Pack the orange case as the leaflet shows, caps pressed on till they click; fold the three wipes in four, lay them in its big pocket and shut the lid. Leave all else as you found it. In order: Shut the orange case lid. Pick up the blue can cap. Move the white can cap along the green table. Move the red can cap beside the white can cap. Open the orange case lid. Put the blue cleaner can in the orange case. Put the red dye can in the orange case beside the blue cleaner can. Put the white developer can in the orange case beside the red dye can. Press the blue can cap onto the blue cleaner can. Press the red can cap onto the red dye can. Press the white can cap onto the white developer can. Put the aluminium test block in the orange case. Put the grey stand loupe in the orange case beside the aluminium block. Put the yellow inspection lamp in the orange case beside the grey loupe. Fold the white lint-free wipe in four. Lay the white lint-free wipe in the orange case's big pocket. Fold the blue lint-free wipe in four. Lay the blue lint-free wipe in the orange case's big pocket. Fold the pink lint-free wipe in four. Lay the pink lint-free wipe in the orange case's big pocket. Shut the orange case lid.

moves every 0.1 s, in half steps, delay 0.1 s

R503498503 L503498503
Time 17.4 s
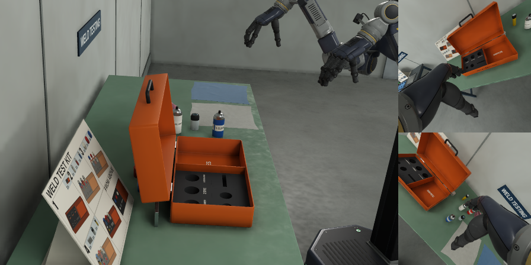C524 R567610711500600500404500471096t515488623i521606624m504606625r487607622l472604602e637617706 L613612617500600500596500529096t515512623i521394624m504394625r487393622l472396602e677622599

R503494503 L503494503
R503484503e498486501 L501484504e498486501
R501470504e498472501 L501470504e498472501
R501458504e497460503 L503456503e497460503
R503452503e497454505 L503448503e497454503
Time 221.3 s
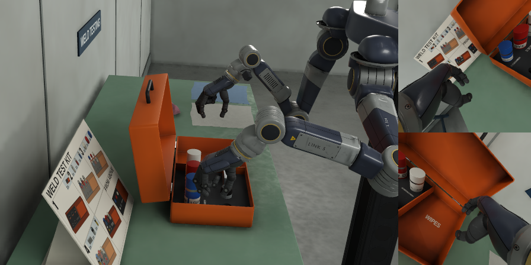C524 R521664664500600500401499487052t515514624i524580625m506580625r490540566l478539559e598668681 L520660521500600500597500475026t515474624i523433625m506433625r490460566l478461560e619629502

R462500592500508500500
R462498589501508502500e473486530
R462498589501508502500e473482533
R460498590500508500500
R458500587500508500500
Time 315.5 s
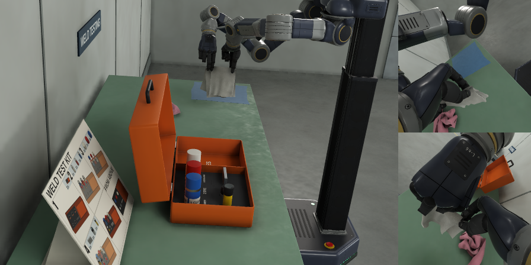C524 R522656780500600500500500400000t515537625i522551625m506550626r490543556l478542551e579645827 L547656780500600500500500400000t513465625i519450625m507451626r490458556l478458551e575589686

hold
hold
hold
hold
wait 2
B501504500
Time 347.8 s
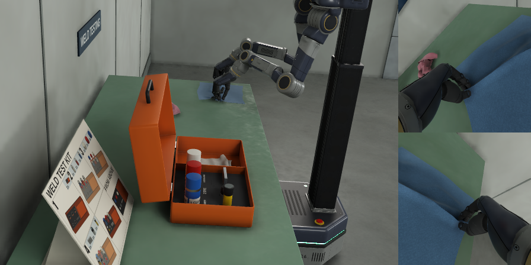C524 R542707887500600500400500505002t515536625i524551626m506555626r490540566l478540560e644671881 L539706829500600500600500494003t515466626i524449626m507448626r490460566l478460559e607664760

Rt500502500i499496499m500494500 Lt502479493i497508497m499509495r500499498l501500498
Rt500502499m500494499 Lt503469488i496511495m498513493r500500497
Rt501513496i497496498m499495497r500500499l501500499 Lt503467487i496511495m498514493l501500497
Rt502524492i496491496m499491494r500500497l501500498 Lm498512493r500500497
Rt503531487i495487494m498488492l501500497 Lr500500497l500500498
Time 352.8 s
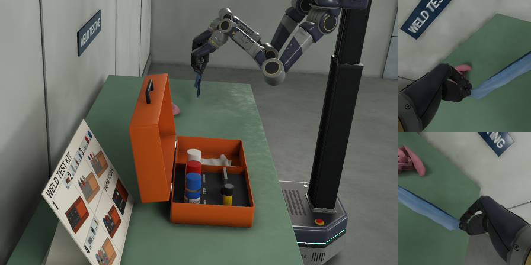C524 R510668862500600500400500500000t513535625i517550625m508549625r490543556l478542551e598662879 L510668804500600500600500500000t515464626i525452625m506452625r490457556l478458551e587648751

R493516485 L493516482498500501500
R508520491500500503500 L508520488500498503500
R523524496 L525522495
R533524499501500504500 L534524497498500504500
R540522501499500506500 L540524498499500506500e538526492
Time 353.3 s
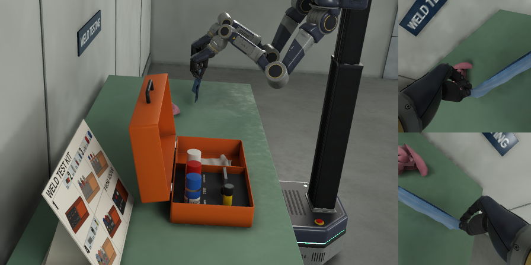C524 R511673859499600500400499500000t513535625i517550625m508549625r490543556l478542551e600663878 L511673800499600500600501500000t515464626i525452625m506452625r490457556l478458551e590651750

R543522501499500506500 L543522501499500506500
R544522500499500506500 L544522500499500506500
R543524501501498507500 L544524500501500507500
R543528501501498507500 L541526500499500508500
R540528501499500508500 L540528501499500508500
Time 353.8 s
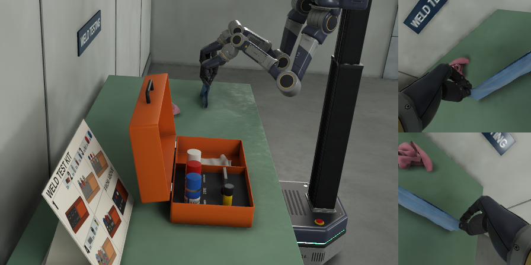C524 R522680858493600500400493500000t513535625i517550625m508549625r490543556l478542551e614669880 L522680800493600500600507501000t515464626i525452625m506452625r490457556l478458551e604659750

R538530502500500510500 L538530499499502508500
R538532502500500510500 L538532499500502510500
R540532501499500511500 L538534499499500511500e589528538
R537530501499500511500 L538532499498500510500e593524553
R531526500499500508500 L533526499499500508500e575516544
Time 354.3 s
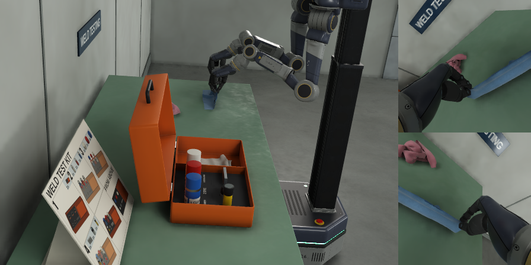C524 R532688858483599500401483500000t513535625i517550625m508549625r490543556l478542551e633672883 L532689800483599500599517500000t515464626i525452625m506452625r490457556l478458551e625668757

R525522502501500507500 L524518501501500507500e546504509
R521518501501500507500 L520516499501500507500e519492466
R526522500501500507500 L526522497501500507500
R534528500501500507500 L534530497501500507500
R540530501501500507500 L540532498499500508500
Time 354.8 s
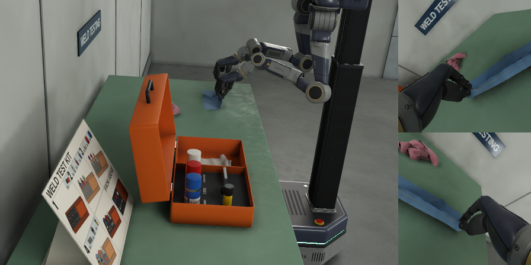C524 R538695859476597500403476500000t513535625i517550625m508549625r490543556l478542551e646671885 L538695800476597500597524500000t515464626i525452625m506452625r490457556l478458551e637668755

R540530501499500508500 L541530500498500507500e499470436
R537528501499500508500 L538528499499500506500e490470441
R533526502499500506500 L534526500501500504500e486474452
R527520501500500503500 L526520500500500503500e487480466
R518514500500500503500 L518514500500500503500e489484478
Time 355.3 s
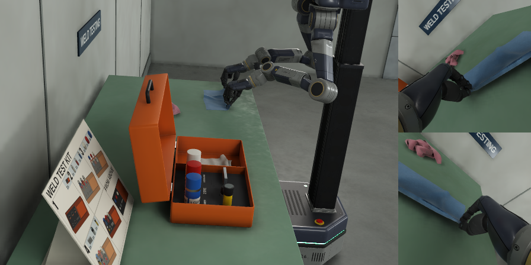C524 R548702858470595500405470500000t513535625i517550625m508549625r490543556l478542551e660667888 L548702800470595500595530500000t515464626i525452625m506452625r490457556l478458551e637661738

R511508501 L513508500e491490486
hold
hold
hold
R503498500t504525490i503490496m498493495r500499501l500499501 L503498500t503474489i496508496m499507495r500501501
R504496502t503505497i505502500m499510500r500498503l500500503 L504496499t501495497i500492501m500489500r500500503l501502503
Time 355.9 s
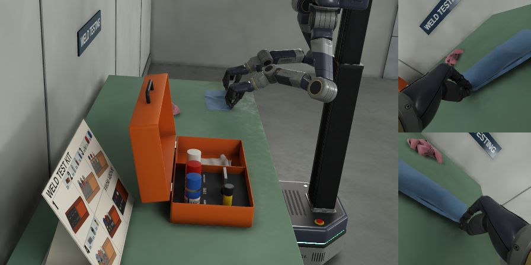C524 R549704858469595500405469500000t514536625i518550625m508549625r490543556l478542551e663666888 L550704800469595500595531500000t515464626i525452625m506452625r490457556l478458551e635658735

R504496502t502483499i504521501m500526501r500499505l501498506 L504496499t500518499i501473502m500472501r500502508l501502506
R504496502t500476500i502527501m499528501r500498508l501498507 Lt500525500i500473501m500469501r500502508l501502507
R504498499t500474501i501524500m499524501 L504498502t500527500i499478499m500476500r500502506l500501505
R504498499t500487500i501516499r500499504l501499503 L504496502t500513499i498487498r500501503l500501503
R504496499m499504500r500500502 L504496502t500504499
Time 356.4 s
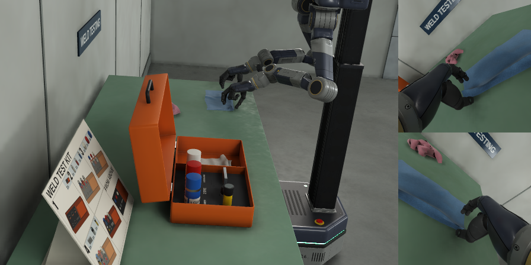C524 R550703859469595500405469500049t515514625i523576626m507579626r490540564l478539559e664666888 L550703800469595500595531500049t515486625i525424626m506420625r490459565l479461559e635658734

L506496501i499496500r500500501
R506498501i500501500
R504498502 L503496500e489494493
Le486494493
R503498500
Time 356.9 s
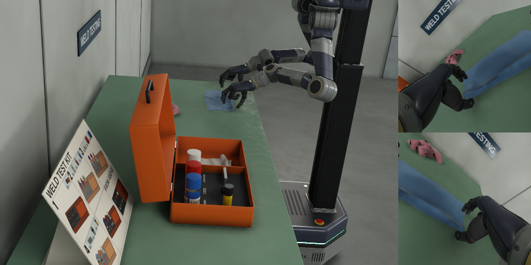C524 R551703859469595500405469500055t515512624i524582626m506581626r490540566l479539559e664665888 L551702800469595500595531500055t515488624i524418625m506418625r490460566l479461560e634657733

R503498500 L503500500
hold
R501498502 L503498500
R497492503502496496500 L502490499499504496500
R493482504501490492500 L499482498498510491500
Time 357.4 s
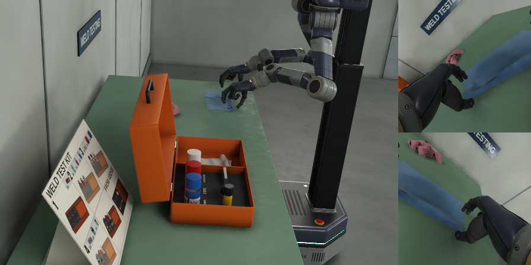C524 R551703859470595500405470499055t515512624i524582626m506581626r490540566l479539559e664665888 L551702800470595500595530500055t515488624i524418625m506418625r490460566l479461560e634657733

R488472502501486489500 L499474498498516488500
R487468503503482485500 L499468498498518486500
R486468502503480485500 L499468498498518486500
R488472502500484487500 L500472500500516487500
R491478502500488490500 L502478499500512490500
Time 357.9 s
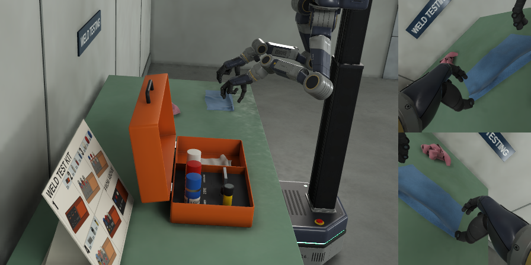C524 R547695859482598498403482484055t515512624i524582626m506581626r490540566l479539559e655669887 L550695800482598502597519485055t515488624i524418625m506418625r490460566l479461560e628653728

R495486504502492493500 L502486499499508493500
R498492501500496497500 L501492502
hold
R501500502500500500500 L503498500500500500500
hold
hold
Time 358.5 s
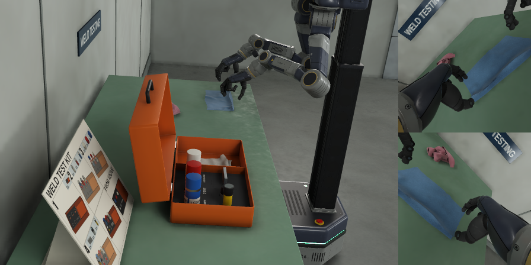C524 R546693859486599497403486479055t515512624i524582626m506581626r490540566l479539559e650670886 L551693800486599503597514480055t515488624i524418625m506418625r490460566l479461560e624649725

hold
hold
R497498500500494500500 L501500502499508498500
R490498500502486499500 L501498504499516498500
R482500500503478497500 L499498506499522498500
R477500498503472497500 L499500506497526497500
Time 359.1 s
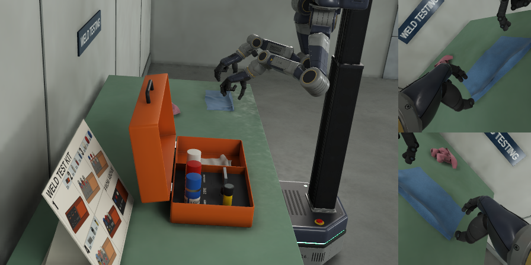C524 R544693859488599497406487470055t515512624i524582626m506581626r490540566l479539559e646671884 L551693800488599503594513470055t515488624i524418625m506418625r490460566l479461560e622646722

R475498498502470496500 L502500506497528497500
R475498498502470496500 L502498506497530497500
R477498498503472497500 L502498506497530497500
R477498498503472497500 L501498507497530497500
R476498499503472497500 L502498506497528497500
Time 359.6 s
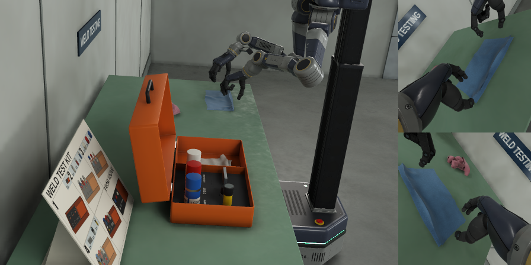C524 R538693858491600497416491447055t515512624i524582626m506581626r490540566l479539559e635672882 L551693801491600503584509447055t515488624i524418625m506418625r490460566l479461560e614636717

R476498499502470499500 L502498506497528497500
R476498496500470497500 L501500507497530497500
R475498498502472496500 L501500507497530497500
R476498499503470497500 L501498507497530497500
R477498498503470497500 L502498506497528497500
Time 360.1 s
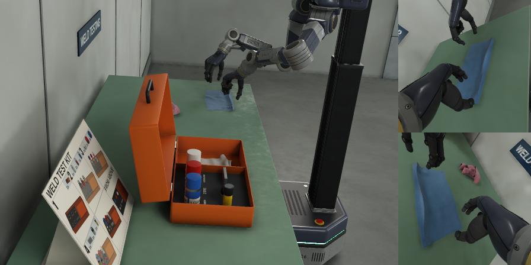C524 R530693857495600497434495425055t515512624i524582626m506581626r490540566l479539559e621670880 L551693803495600502566505425055t515488624i524418625m506418625r490460566l479461560e601619714

R477498498503472497500 L502500506497528497500
R477498498503472497500 L504500507499530496500
R480500498503474497500 L501498507497526497500
R482500497500476497500e474488500 L497498505497522500500e458446537
R485500492500476497500e459482498 L500500510499522498500e494512505
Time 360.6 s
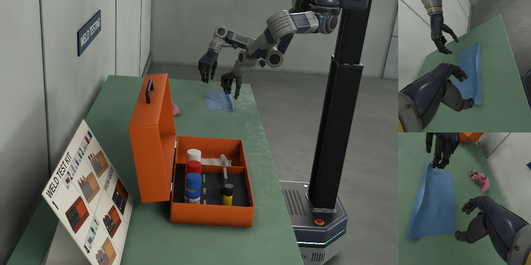C524 R524693856498600499456499410055t515512624i524582626m506581626r490540566l479539559e607666880 L550693804498600500544501410055t515488624i524418625m506418625r490460566l479461560e583594723

R490498482503474497500 L505500519499526498500e508552494
R494500471502472499500 L506502529500530497500e506560495
R499504462500470500500 L501504536500530497500e493554511
R503506456500470500500 L500504541500530500500
R506504454500472500500 L501504546500530500500
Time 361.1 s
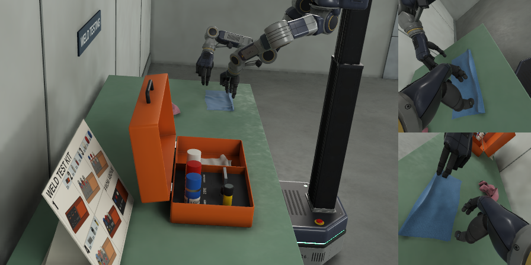C524 R522694849500600500481500402055t515512624i524582626m506581626r490540566l479539559e598661879 L550694811500600500520500402055t515488624i524418625m506418625r490460566l479461560e582603724

R509506451500476500500 L500506547500526500500
R510510450500480500500 L500510547500520500500
R509514451498486501500 L500514547498514501500
R509516451498494501500 L500516547e472514541
R508516460 L498514541501502502500e477510538
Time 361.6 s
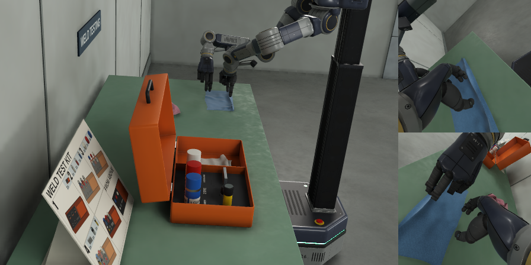C524 R524697836500600500500500400055t515512624i524582626m506581626r490540566l479539559e594659876 L549697824500600499501499400055t515488624i524418625m506418625r490460566l479461560e576612733

R507512471500500500500 L500512531
R506506482 L501508520
R504502492
R503500497
hold
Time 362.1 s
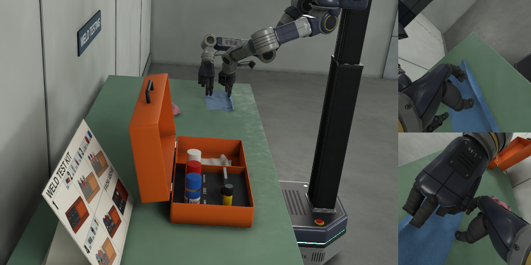C524 R524699829500600500500500400055t515512624i524582626m506581626r490540566l479539559e594659874 L549699830500600500500500400055t515488624i524418625m506418625r490460566l479461560e572614739

hold
R501504502 L503504500
R501512502 L503512500
R503520500 L503520500
R503524500 L501524502
R503524500 L501524502
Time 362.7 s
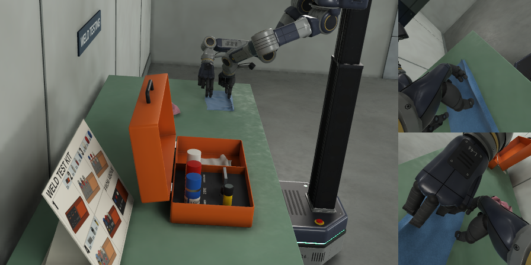C524 R524702829500600500500500400055t515512624i524582626m506581626r490540566l479539559e594659874 L549702830500600500500500400055t515488624i524418625m506418625r490460566l479461560e573616740

R501520502 L503520500497500500500
R501514502501500502500 L503514500
R501508502 L501510502
hold
Lm500500501
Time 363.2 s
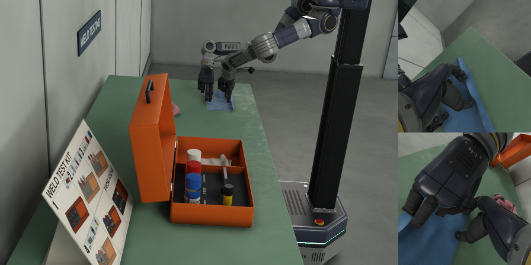C524 R524707829500600500500500400055t515512624i524581626m506581625r490540566l479539559e595659874 L549707830500600499500499400054t515488624i524419625m506419625r490460566l479461560e573619741

R501504502 L503504500500500500500
Rt499501500 Lt500500501
Rm500501500
Rt500505500i500495500m500495500 Lt500495500i500505500m500505500
Rt500505500 L502504499
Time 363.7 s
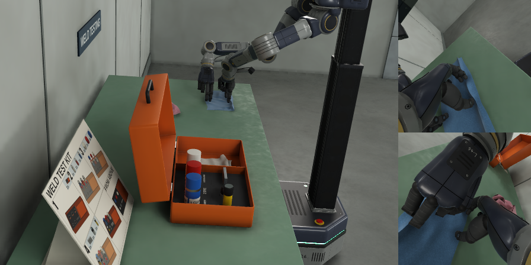C524 R524707829500600500500500400054t515512624i524581626m506581625r490540566l479539559e595659874 L549707830500600500500500400053t515488625i524419625m506419625r490460566l479461560e573620741

Rt500505500m500495500 Li500505500m500505500
Rt500504500i500495500m500495500 Lt500496500i500505500m500505500
Rt500504500i500494500m500495500 Lt500496500i500505500m500505500
Rt500504500m500495500 Lt500496500i500505500m500505500
Rt500504500i500494500m500495500 Lt500496500i500505500m500505500
